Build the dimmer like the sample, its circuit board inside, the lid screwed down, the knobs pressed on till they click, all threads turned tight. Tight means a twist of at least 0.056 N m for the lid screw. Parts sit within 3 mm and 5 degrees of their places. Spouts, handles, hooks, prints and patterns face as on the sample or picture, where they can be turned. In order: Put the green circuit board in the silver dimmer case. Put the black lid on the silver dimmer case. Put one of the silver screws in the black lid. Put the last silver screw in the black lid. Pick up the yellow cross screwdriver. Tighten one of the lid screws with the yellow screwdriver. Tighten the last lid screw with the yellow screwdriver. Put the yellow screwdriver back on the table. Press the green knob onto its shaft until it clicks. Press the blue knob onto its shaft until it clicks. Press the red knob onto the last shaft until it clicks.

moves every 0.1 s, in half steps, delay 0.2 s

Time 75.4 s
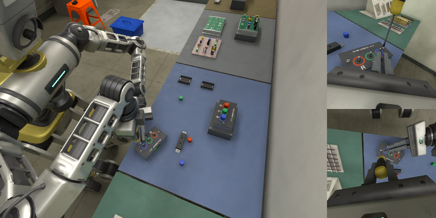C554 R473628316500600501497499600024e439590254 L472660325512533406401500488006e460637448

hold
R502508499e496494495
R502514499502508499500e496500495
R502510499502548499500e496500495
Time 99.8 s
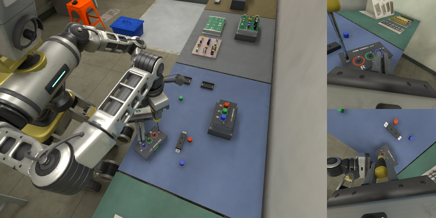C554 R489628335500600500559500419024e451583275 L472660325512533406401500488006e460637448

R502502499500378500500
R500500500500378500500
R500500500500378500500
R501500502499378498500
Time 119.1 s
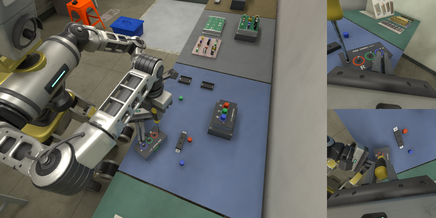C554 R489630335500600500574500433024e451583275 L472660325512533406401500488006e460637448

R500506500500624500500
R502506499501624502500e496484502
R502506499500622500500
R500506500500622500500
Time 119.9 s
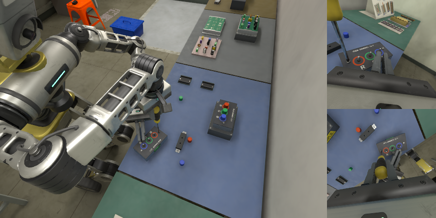C554 R489630335500600500427500432024e449577275 L472660325512533406401500488006e460637448

R502498499500574500500
R500490500500520500500
R500490500500456500500
R500494500500408500500
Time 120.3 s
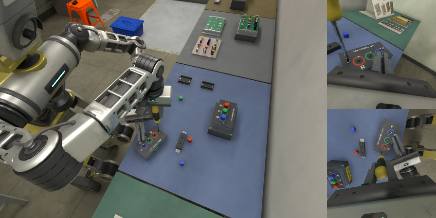C554 R489630335500600500401500512024e449574276 L472660325512533406401500488006e460637448

R502500499500384500500
R501500497500378500500
R500500500500378500500
R500500500499378498500
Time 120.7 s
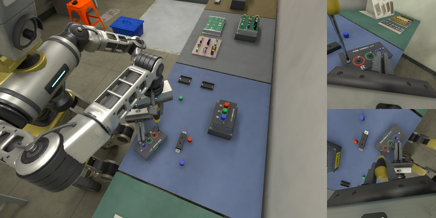C554 R489628335500600500409500459024e449576276 L472660325512533406401500488006e460637448

R500502500499378498500
R501500497500378500500e501508497
R501500497500378500500
R502500499500380500500
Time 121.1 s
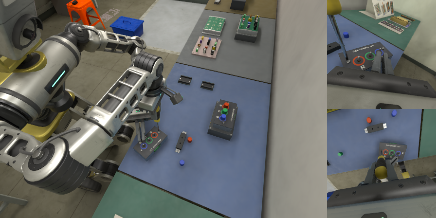C554 R489628335501600500474500403024e450580275 L472660325512533406401500488006e460637448

R500500500500378500500
R500500500500378500500
R500500500499378498500
R502500499499378498500
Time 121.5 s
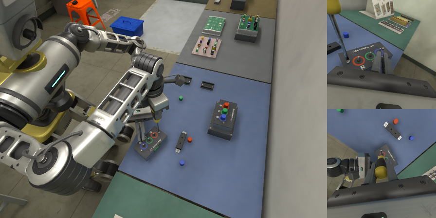C554 R489628335500600500559500419024e450582275 L472660325512533406401500488006e460637448

R502500499500378500500
R503502501500378500500
R501502502500378500500
R501500502498378501500
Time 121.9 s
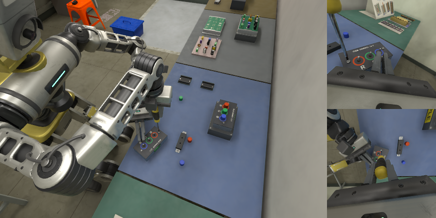C554 R490628335500600500600500495024e451584275 L472660325512533406401500488006e460637448

R500500500497378499500
R500500500500378500500
R500500500500378500500
R500500500500386500500
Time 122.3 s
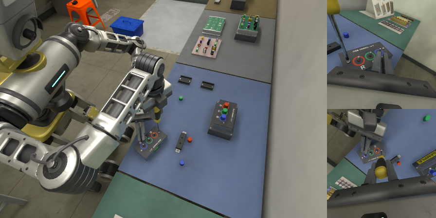C554 R490628335500600500567500574024e452587276 L472660325512533406401500488006e460637448

R501500502500428500500
R500500500500472500500
hold
hold
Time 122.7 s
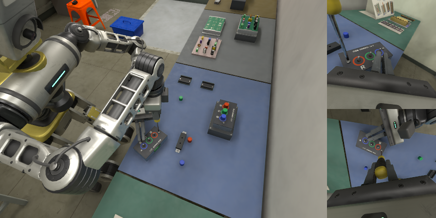C554 R490628335500600500499500600024e452588276 L472660325512533406401500488006e460637448

R502508499
R502516499500506500500
R502512499500540500500
R500506500500576500500
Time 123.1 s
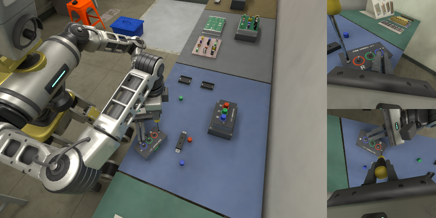C554 R490629335500600500497500600024e452588276 L472660325512533406401500488006e460637448

R502506499500596500500
R502506499500600500500e496488495
R502506499500600500500
R500506500500592500500
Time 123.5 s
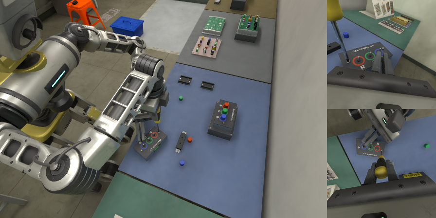C554 R490630335500600500540500591024e452588275 L472660325512533406401500488006e460637448

R500506500500560500500
hold
hold
hold
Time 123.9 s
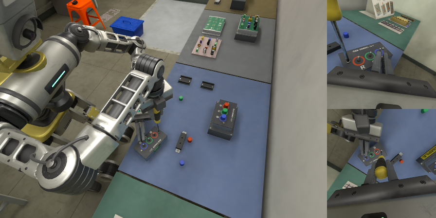C554 R490630335500600500584500555024e451586275 L472660325512533406401500488006e460637448

R502506499500544500500
R502506499502586499500
R500506500502604499500
R500506500500600500500
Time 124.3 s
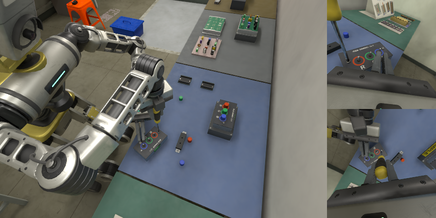C554 R490630335500600500591500541024e451586275 L472660325512533406401500488006e460637448

R502506499500564500500
R502506499500526500500
hold
hold
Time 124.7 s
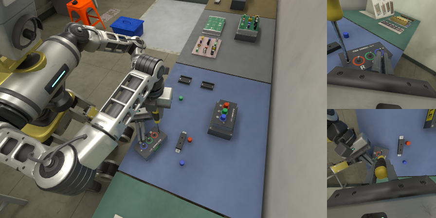C554 R489630335500600500598500479024e451585275 L472660325512533406401500488006e460637448

R500506500500542500500
R500506500500586500500
R500506500500604500500
R500506500500598500500
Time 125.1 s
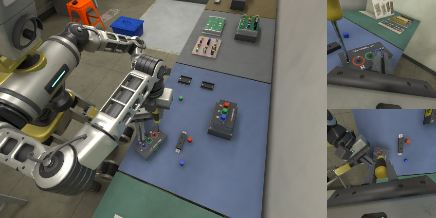C554 R489630335500600500594500466024e451585275 L472660325512533406401500488006e460637448

R502506499500564500500
R502506499500526500500
hold
hold
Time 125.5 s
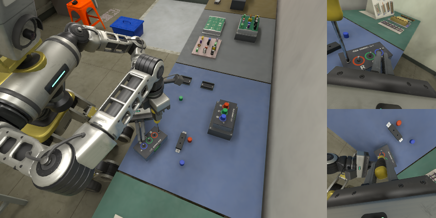C554 R489630335500600500556500417024e451583275 L472660325512533406401500488006e460637448

R500506500499544498500
R500506500500586500500
R502506499500606500500
R502506499500600500500
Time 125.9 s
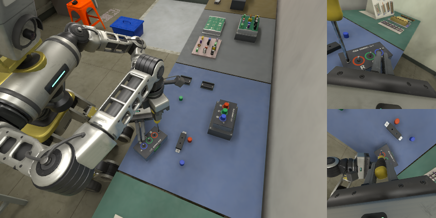C554 R489630335500600500544500410024e451583275 L472660325512533406401500488006e460637448

R502506499500566500500
hold
hold
hold
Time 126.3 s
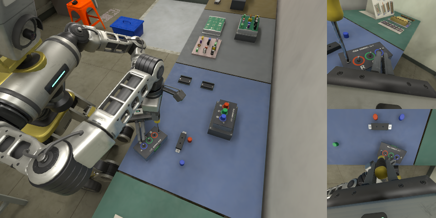C554 R489630335500600500483500401024e450582275 L472660325512533406401500488006e460637448

R502506499500542500500
R500506500500574500500e496484500
R500506500500558500500
R502506499500526500500
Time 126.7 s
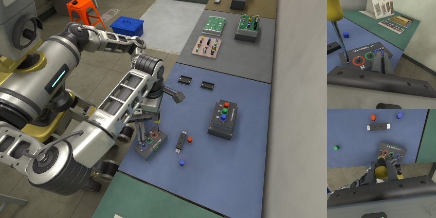C554 R489630335500600500471500404024e450581275 L472660325512533406401500488006e460637448

R502506499500508500500
hold
R500504500
R502496499500496500500
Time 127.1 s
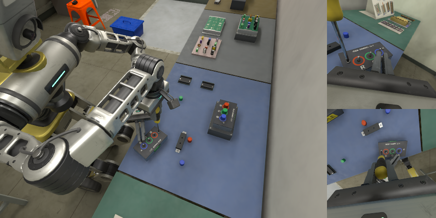C554 R489630335500600500448500414024e450579275 L472660325512533406401500488006e460637448

R502490499500492500500
R500488500
hold
R500498500500498500500
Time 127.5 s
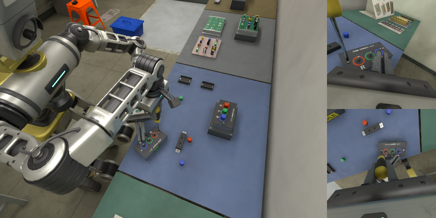C554 R489629335500600500451500413024e450579275 L472660325512533406401500488006e460637448

hold
hold
R502486499
R501470497503498501500
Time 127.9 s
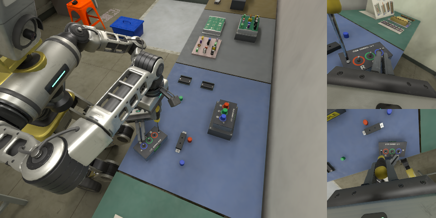C554 R489628335500600500452500412024e450578275 L472660325512533406401500488006e460637448

R498462486517486503500
R495466469536472506500
R494478457548462504500
R494490452554460502500
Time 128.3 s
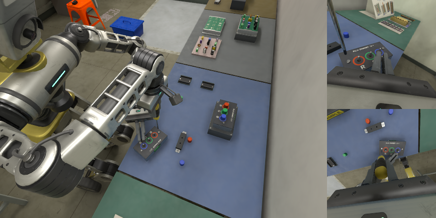C554 R489622333498600508458507409024e448577273 L472660325512533406401500488006e460637448

R495498454557464494500
R496498458556468488500
R499498463555472481500
R502498471553476476500
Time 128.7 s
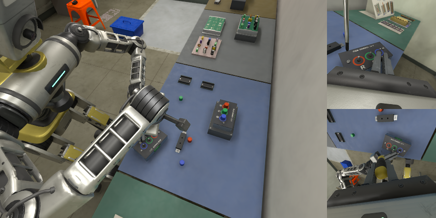C554 R488620324493589545484544411024e440589256 L472660325512533406401500488006e460637448

R505500478550482471500 L501496502
R509500487548486465500 L501482502
R514502496543492459500 L503462501
R515504504537498455500 L502452505502500499507
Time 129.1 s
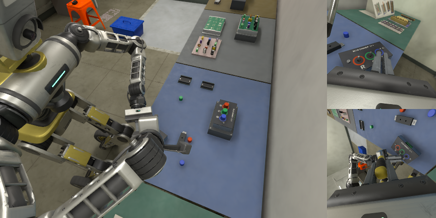C554 R488619318498567574508574434024e430602245 L472659325512534407401500488006e460637449

R519510509530504455500 L513442523507500492500e518448520
R521514512523506459500 L524434542512500483511e518422536
R520518506514504472500 L536430556518502476500
R516518497505502487500 L543428560522502470513
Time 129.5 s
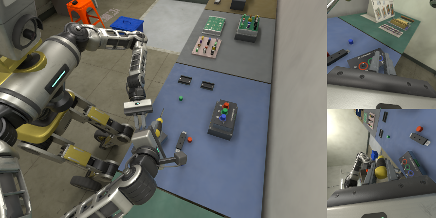C554 R492621319515544589534582454024e421614241 L474648329513537408401504488023e462631450

R509512496 L544424539527502463500
L542424510533504461500
R500502500 L539428475532504464500
L539438456526502471500
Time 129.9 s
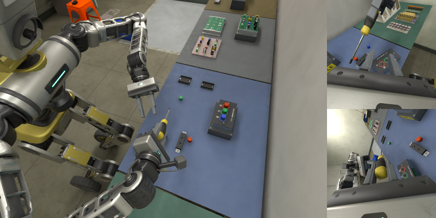C554 R495624319520538590541580457024e419618241 L483633338522548415405529492036e465612458

L538456463515500484500e535456447
L534476482506500495500e515472476
L521490497
L509498500
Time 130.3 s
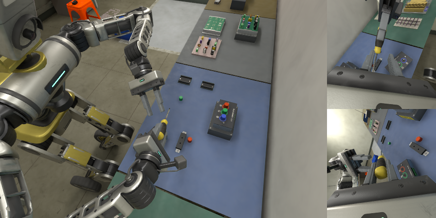C554 R495624319520539590541580456024e419618241 L491621331530557423411546499036e474600446

hold
hold
hold
hold
L502508490497500499500
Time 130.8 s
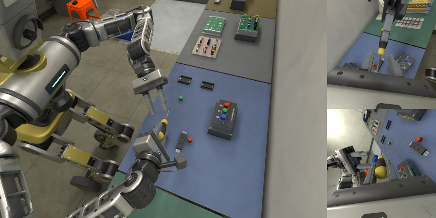C554 R495624319520539590541580456024e419619241 L493621331530557423411546500036e474599445

L508518479
L512524468498502501500
L513524466
L511522471
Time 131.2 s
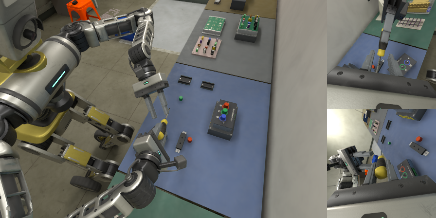C554 R495624319520539590541580456024e419619241 L494623328530556423411546499036e475600444

L508514479
L504506489
hold
hold
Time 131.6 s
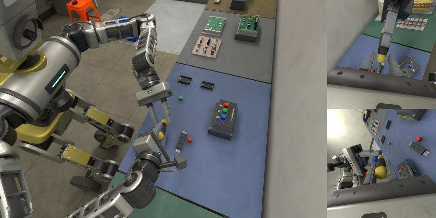C554 R495624319520539590541580456024e419619241 L496627323529556422411546500036e477603438

L501500502500500500476
hold
L500500500
L500500500
hold
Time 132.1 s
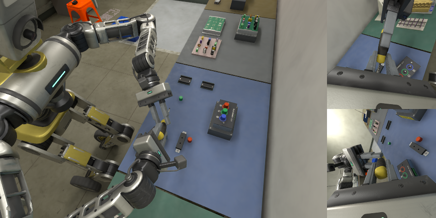C554 R495624319520539590541580456024e419619241 L496627323529556422411546500023e478603438

hold
R500500500500500500525
hold
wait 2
R499496492 L502506505501498502500
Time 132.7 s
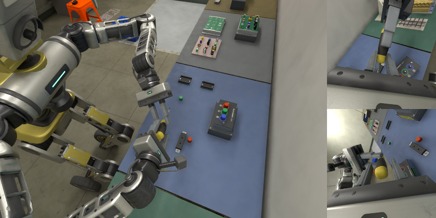C554 R495624319520539590541580456049e419619241 L496627323529556422411546500023e478603438

R495492480 L507514516501494506500
R491482460 L514528531502484514500
R485474439 L521542546506468528500
R485472434 L524548553510454537500
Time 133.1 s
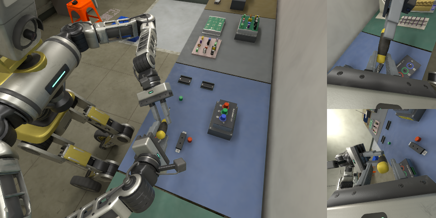C554 R494623316520539590541580456049e418618240 L497629325530557423410543497023e477604439

R489478448 L525548555510446542500
R491492467497502499500 L525546555509438540500e501498497
R490510478495504498500 L524544553508434538500
R487528477486508493500 L523540551509432533500
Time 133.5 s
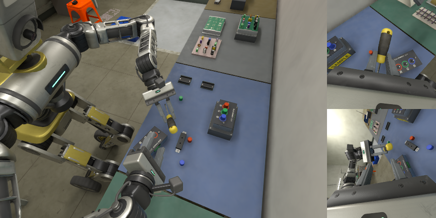C554 R491618304521539590541580456049e413615237 L502639336536570439408519467023e476606441

R485542472472514486500 L524540553508430532500
R482552464460520481500 L522542554505428526500
R483554462453522475500 L520546554505428520500
R485552463450520472500 L519554551504432514500
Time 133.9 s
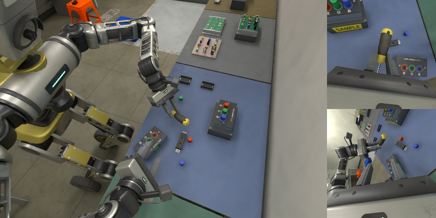C554 R489624299531550581543569442049e406614233 L508648347542583464433502426023e477607439

R486550465449516470500 L519566546504440509500
R484550465452512471500 L514566535502458505500
R483550464454508472500 L508554518501480502500
R477548460460504474500 L502534505
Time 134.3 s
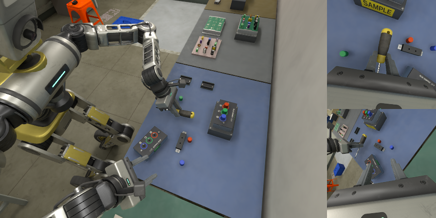C554 R485635291552566554544534417049e394609230 L512660358545588487473500404023e477612437

R471546456468500477500
R470538459477498484500 L500502500500500500500
R476526467 Le502492499
R484514479
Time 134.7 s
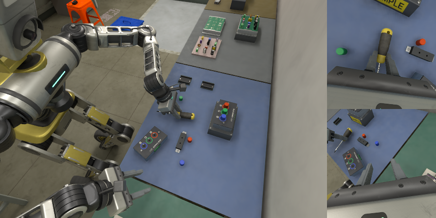C554 R480645282565567535545503411049e382606228 L512666359546588489478500402023e476616436

hold
hold
R500500500
hold
